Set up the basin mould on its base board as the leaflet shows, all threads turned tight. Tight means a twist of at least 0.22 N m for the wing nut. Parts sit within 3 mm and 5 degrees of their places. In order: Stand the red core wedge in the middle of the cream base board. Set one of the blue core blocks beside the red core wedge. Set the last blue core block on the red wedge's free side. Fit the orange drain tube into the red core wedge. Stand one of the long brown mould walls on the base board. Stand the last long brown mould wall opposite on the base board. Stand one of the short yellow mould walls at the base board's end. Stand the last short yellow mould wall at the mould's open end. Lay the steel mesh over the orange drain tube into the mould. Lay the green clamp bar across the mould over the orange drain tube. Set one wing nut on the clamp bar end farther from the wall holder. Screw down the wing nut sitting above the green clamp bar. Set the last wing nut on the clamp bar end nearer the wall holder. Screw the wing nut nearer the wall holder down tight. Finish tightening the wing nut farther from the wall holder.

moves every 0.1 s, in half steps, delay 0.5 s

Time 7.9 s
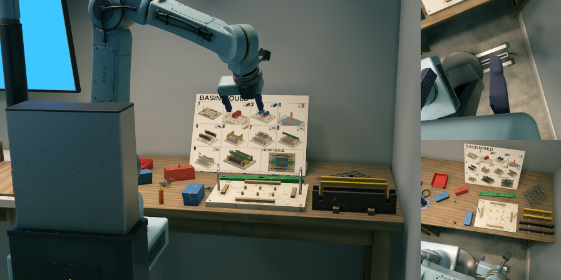C514 R530569616528583549593490464072e442507621

hold
B500503500
B500512500
B500524500
B500536500
B500545499
B500553499
B500559500
B501561500
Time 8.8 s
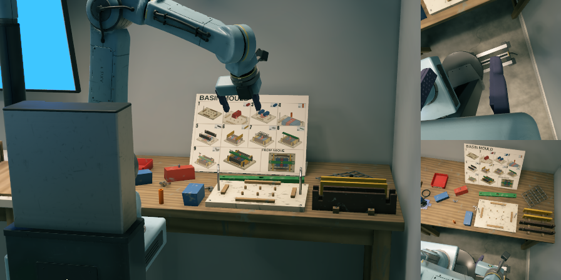C514 R525569617528583549593490464072e437507622

B501563499
B500562499
B500557500
B500551500
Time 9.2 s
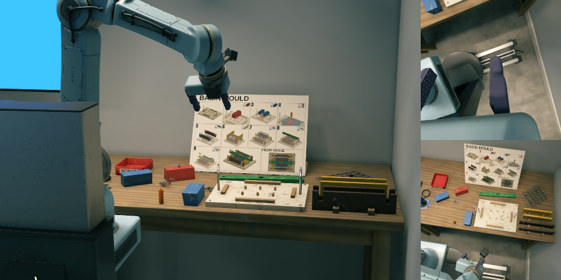C514 R503569622528583549593490464072e415507627

B500543500
B500534500
B500522500
B500510500
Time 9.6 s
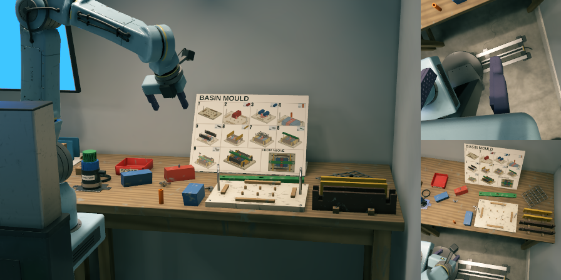C514 R477569628528583549592490463072e389507633

hold
hold
hold
hold
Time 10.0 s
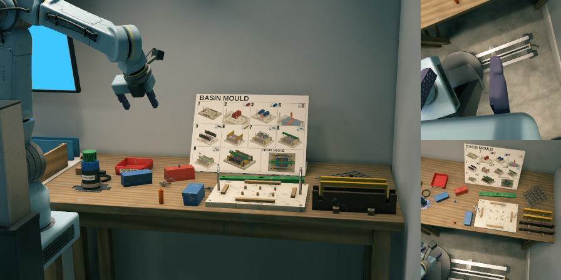C514 R461568631529583549592490463072e374507636

R505516541503508499500
R508534581506516500500
R507540598506520500500
R508538594507522499500
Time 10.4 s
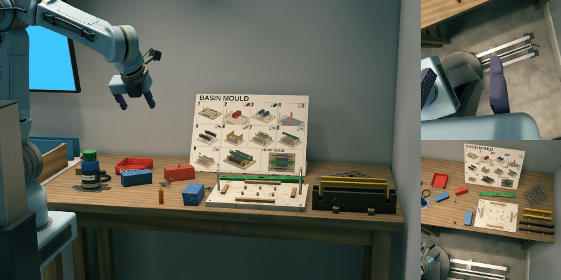C514 R461569631528583549592490463072e373507636

R510538597507520499500
R509540599507520499500
R510538595508520497500
R508538596508520497500
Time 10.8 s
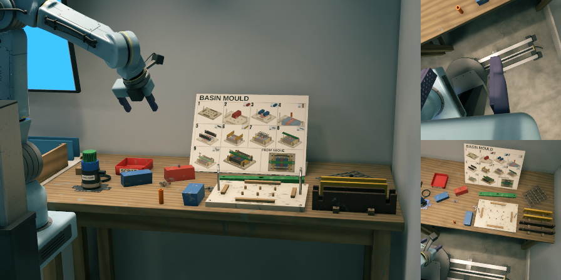C514 R462574644533581548589491454072e370506638

R508538594505520498500
R510540595505520498500
R510540597508520497500
R508540594508520497500
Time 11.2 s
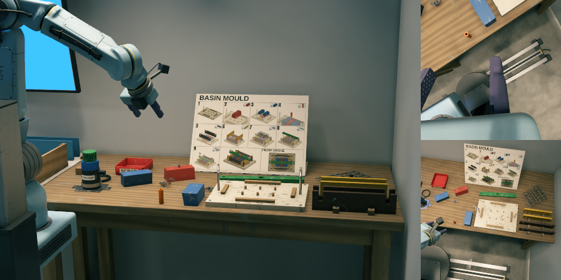C514 R464583665541578547580493441072e370506640

R508538594506520496500
R510538597506520496500
R510538597506520496500
R510538597507520494500
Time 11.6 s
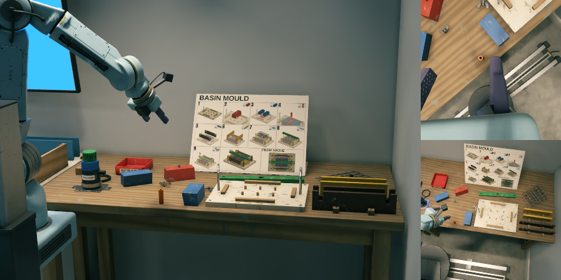C514 R466591686549575544571495429072e377507642

R510536597507520494500
R510536595506520496500
R510540597504520495500
R510542595505520493500
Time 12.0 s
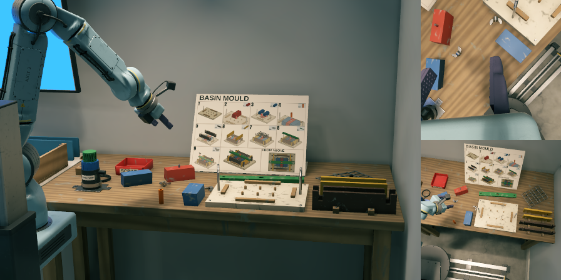C514 R468600706558572539559497419072e391510647

R507546592505520493500
R508552581504518495500
R505564565504512495500
R504572543503508497500
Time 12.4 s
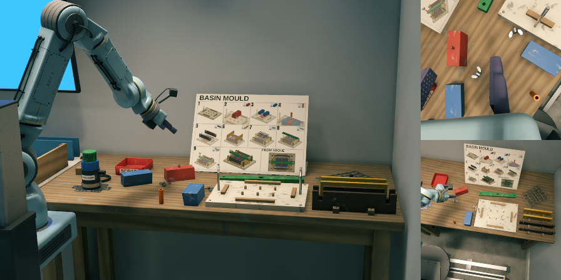C514 R470608727565569532546498411072e407517659

R502576522
R500574511
R499544502
R500514500
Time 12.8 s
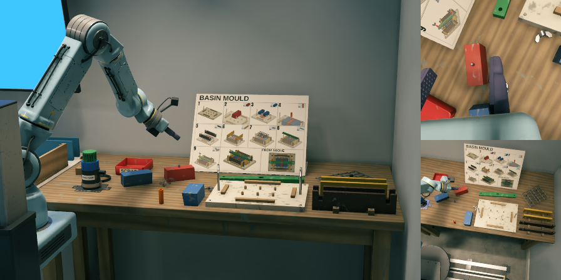C514 R471620744571565526534500406072e417528677

Re507504499
R500500500
hold
hold
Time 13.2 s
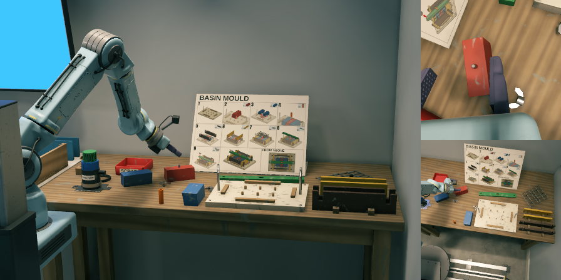C514 R471634748572565525532500405072e423537685

hold
R510530513501502498486
R516558524
R512562522
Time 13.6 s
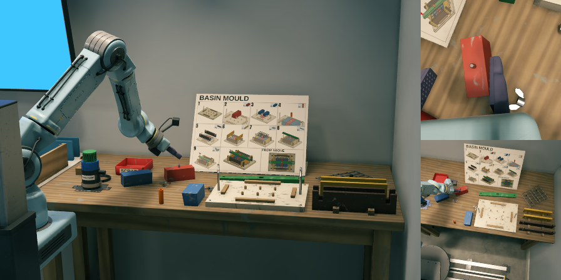C514 R471634748572565525532500405072e424537685

R505544509
R501534503
R498530504e515524506
R497516501502500501500
R500504500
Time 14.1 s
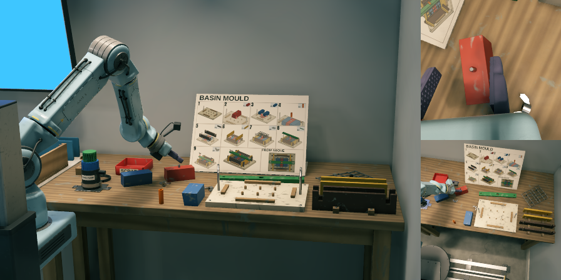C514 R473643751573564524531500405058e428545690

hold
hold
hold
hold
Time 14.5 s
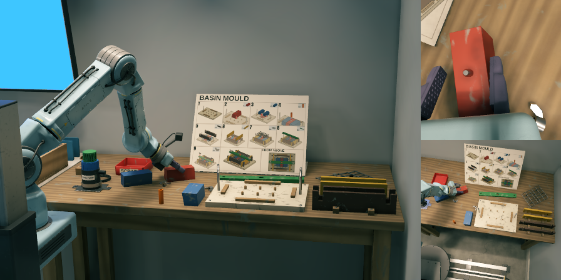C514 R473650752573564524531501405058e431550692

hold
R503500499
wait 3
R500500500500500500460
R500500500500500500460
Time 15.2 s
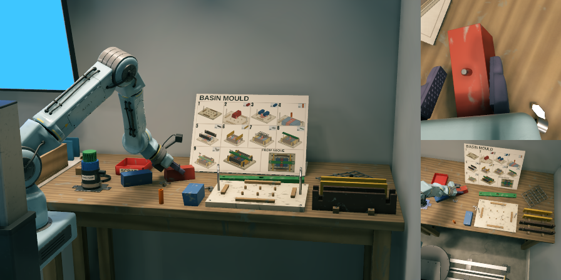C514 R474649752573564525531501405058e431550692

R500500500500500500460
R500500500500500500460
R500500500500500500490
R500500500500500500490
R500494500500500500490
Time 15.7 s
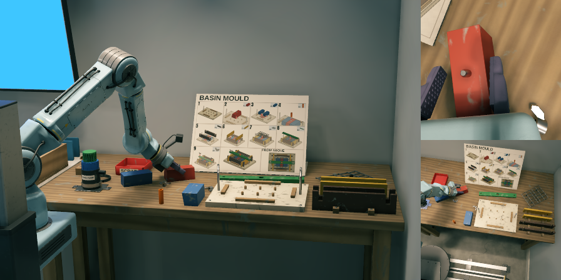C514 R474650752573564525531501405051e431550692

R500464500
R500432500
R500416500
R503416497
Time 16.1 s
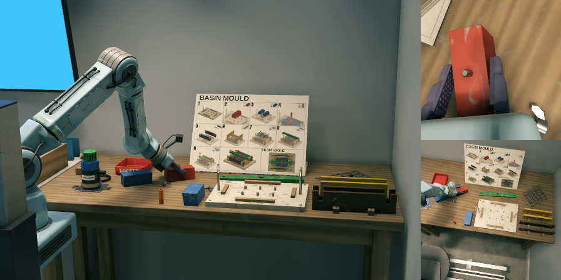C514 R474650752573564525531501405043e431550692

R512422492500496500500e481454457
R525424482500488500500
R549440466500478500500
R567460454500470500500
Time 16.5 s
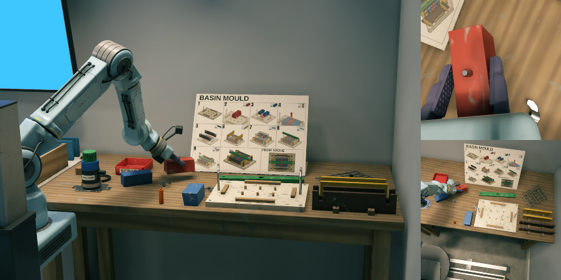C514 R474637752573564525532501405043e426542688

R579482444500466500500
R583494441500464500500
R584500439500464500500
R584502439500462500500
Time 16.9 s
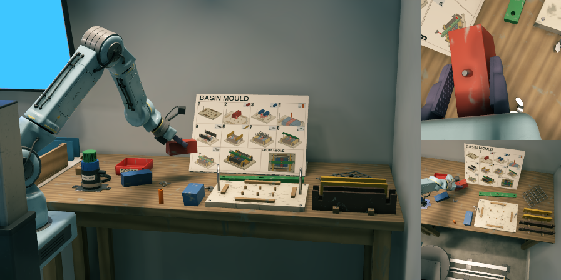C514 R480622748570564531540501408043e423532677

R584502439502462501500
R584502439502462501500
R584500439500464500500
R584500439500464500500
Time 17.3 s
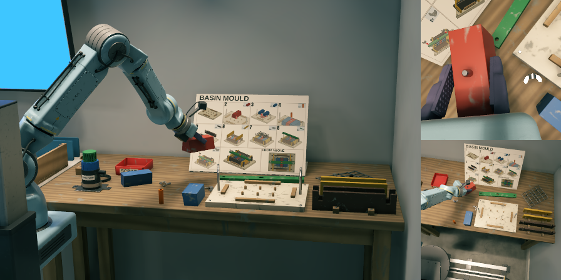C514 R497619736560564548562500422043e432533659

R582500439500462500500
R582502439500462500500
R577512441502464501500
R570526447501468503500
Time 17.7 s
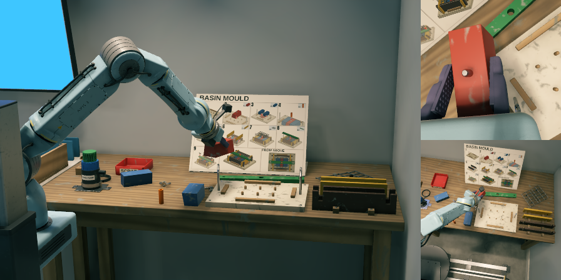C514 R515619723545564563581500442043e444542641

R551546461500478500500
R531564478500486500500
R515576489
R505574498500498500500
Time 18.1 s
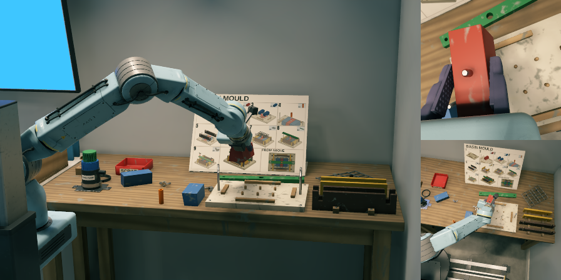C514 R533620709526564573594500467043e455557633

R500550500
R499518502
hold
R500498500
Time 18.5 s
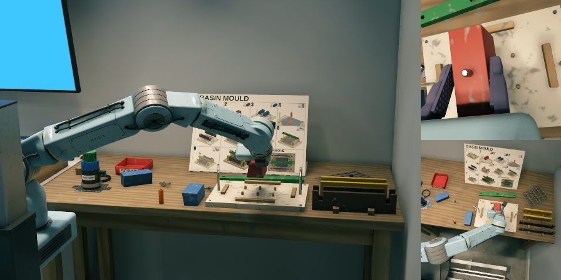C514 R541633703516564575598500478043e462574633

hold
R503504499
R503510499
R503514499
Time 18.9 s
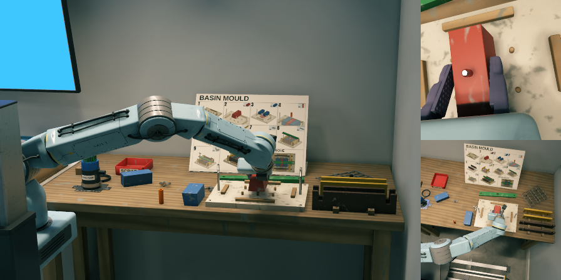C514 R541640703516564575598500479043e464578633

R501514498
R500516500
R500516500
R500512500
hold
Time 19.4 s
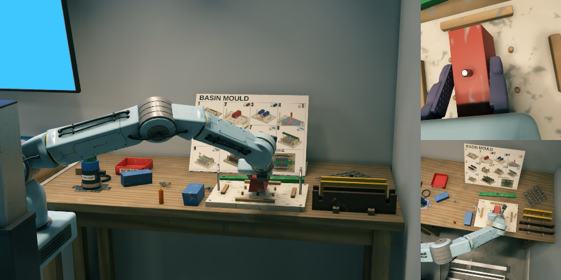C514 R542641703516564575598500479043e464579633

hold
R500502500500500500510
R500502500500500500509
hold
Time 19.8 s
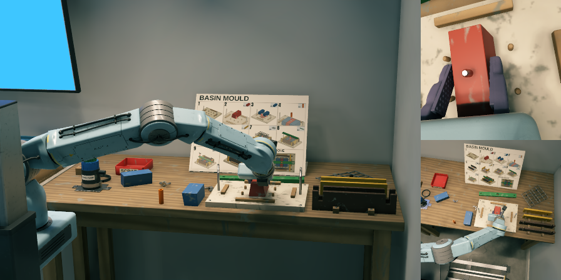C514 R542645703516564575598500479043e465581633

hold
R502488501
R504466500
R504444500
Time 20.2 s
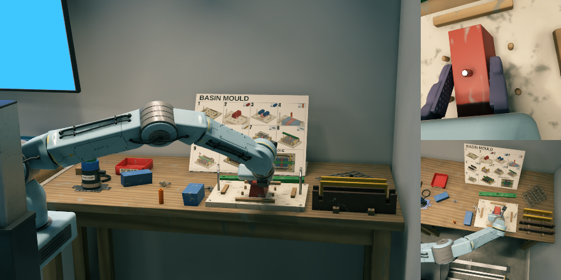C514 R542645703516564575598501479051e465581633

R503430499
R490432498
R466444494498500499500e477440477
R439466490496500500500e467430465
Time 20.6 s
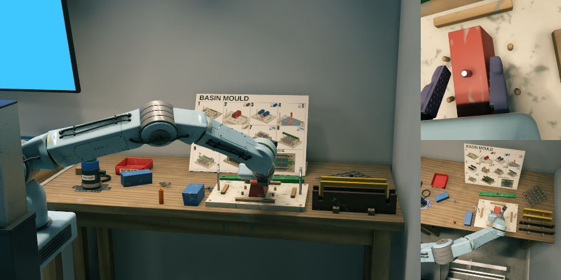C514 R542642703516564575598501479052e464580634

R419492486493500501500e462430461
R407516485492500503500
R400524485493500501500
R397526483493500501510
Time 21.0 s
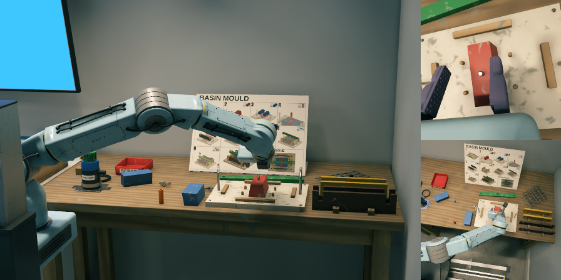C514 R539628702516564575598500479052e460569632

R397528483492500503500
R397530483492500503500
R396528485492498503500
R413522486493498501500
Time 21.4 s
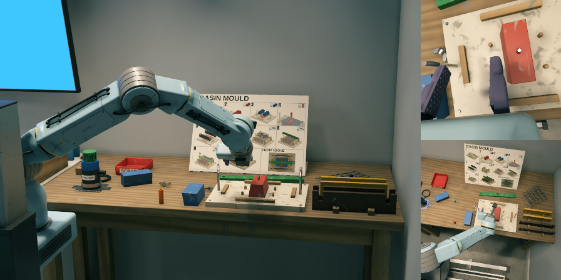C514 R520629699516568571598500478052e452555624

R451512493
R487504499499500502500
hold
hold
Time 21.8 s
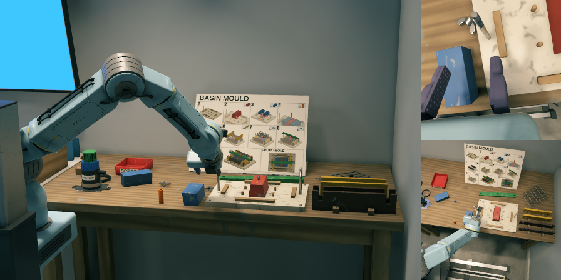C514 R498635695515572567598500478052e444546617

hold
hold
R497524512
R495546522
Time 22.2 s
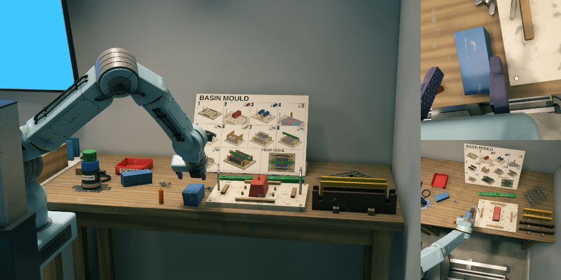C514 R492637694515574566598500479062e443545615

R495546517500498500500
R496532505
R496516498
hold
hold
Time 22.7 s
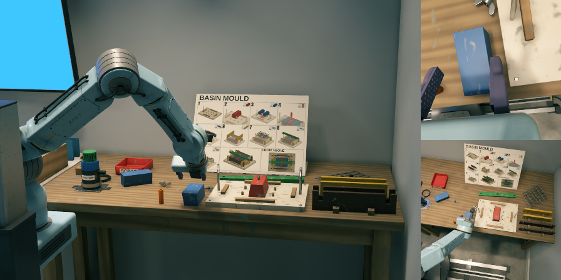C514 R491640696514574566598500479062e446549616

hold
R500500500500500500460
R500500500500500500460
R500500500500500500460
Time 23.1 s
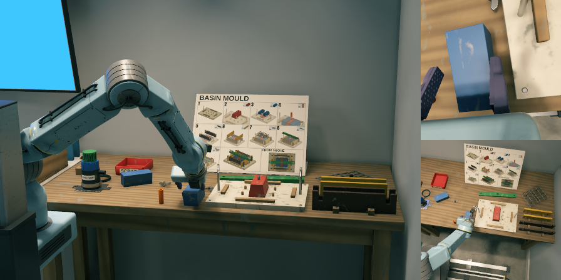C514 R491646697514573566598500479062e448552616

R500500500500500500460
R500500500500500500490
R502500501500500500490
R502494501500500500490
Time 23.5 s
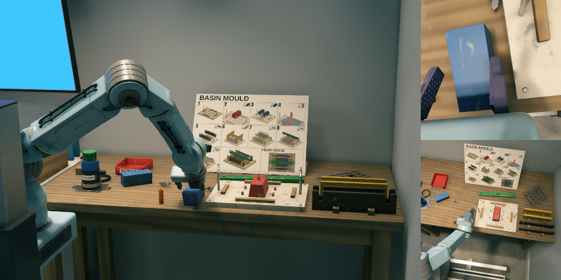C514 R490646697514573566598500479054e448552616

R500464500e482474501
R498430499e465448507
R498414499e453436513
R502412501e452440517
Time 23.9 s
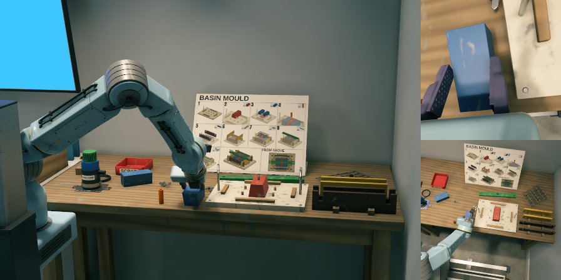C514 R490646697514573566598500479047e448552616

R504414500
R510412502
R527418503
R547432502
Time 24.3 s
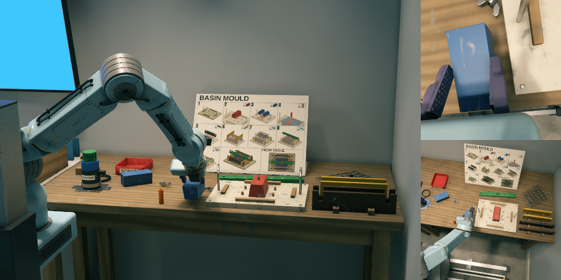C514 R490636697514573566598500479047e442543617

R575462501
R599494502e552546520
R609518504e568566519
R609526504e570574525
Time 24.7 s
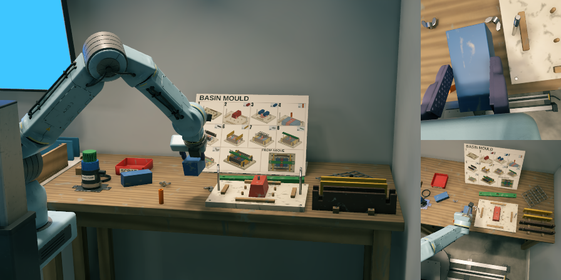C514 R492617698514574566598500480047e432532622

R607528503
R605528502
R594526502
R585524503
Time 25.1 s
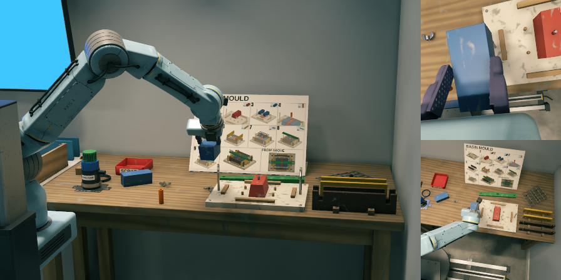C514 R510611698513574566598500480047e441540627

R575526503
R559534503
R551538502
R543544501
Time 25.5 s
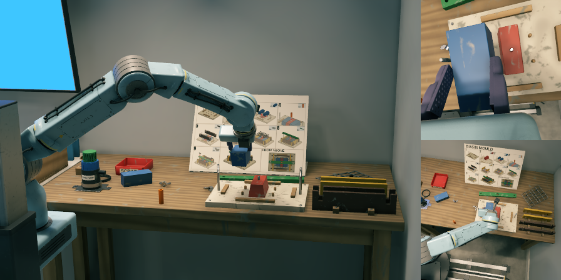C514 R533617699513574566598500480047e455558635

R528560501
R514568502
R506544500
hold
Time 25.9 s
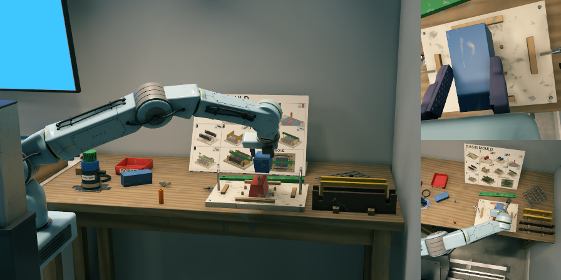C514 R547624699514574566598500480047e463577644

hold
hold
R501506498
R499510497
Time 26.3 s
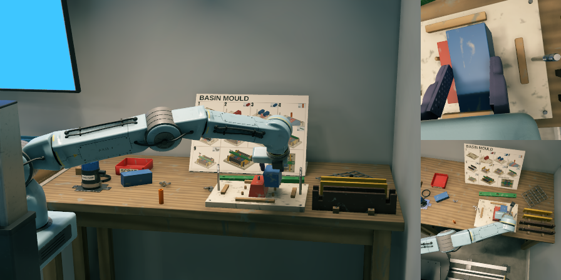C514 R553636699514573566598500479047e466590647

R501512498
R500510500
R500510500
R500508500
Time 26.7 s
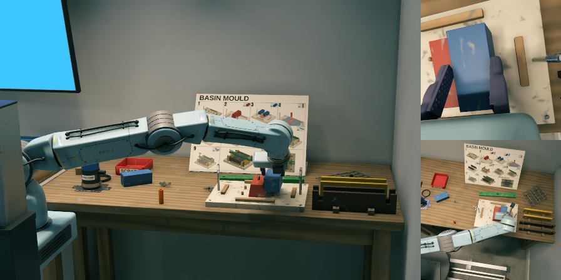C514 R553637699514573566598500479047e467590647

hold
R500502500
hold
hold
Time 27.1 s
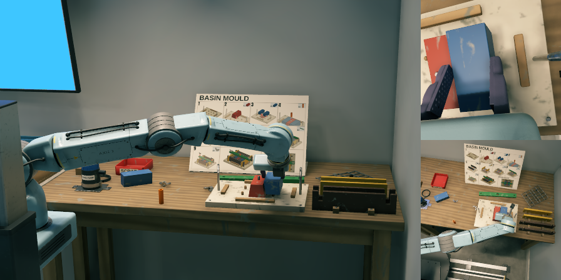C514 R553639699514573566598500479047e467592647

R500502500500500500510
hold
R500486500
R500460500
R500432500
